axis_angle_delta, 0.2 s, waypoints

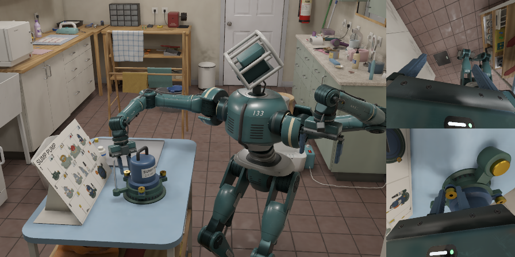R 495 -364 79, 11 27 -96, -92 40 0, 27. L 331 402 319, 0 0 -100, 0 -100 0, 110. Base. Camera 1560 784 924, -74 -55 -39, -59 80 0

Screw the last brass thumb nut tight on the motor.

right position: -0.1 0.2 0.0; rotation: 0.00 0.00 -1.00 16.6; gripper: 4.2
left position: 0.0 0.0 0.0
base: 0.0 0.0 0.0
